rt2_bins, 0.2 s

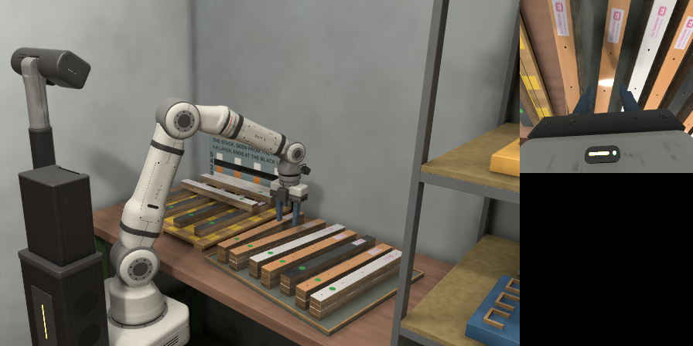R 490 -217 113, 0 1 -100, 0 -100 -1, 47. Base. Camera -692 -918 694, 79 54 -30, 57 -82 2

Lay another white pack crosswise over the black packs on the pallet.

0 118 99 121 128 128 101 146 128 128 128
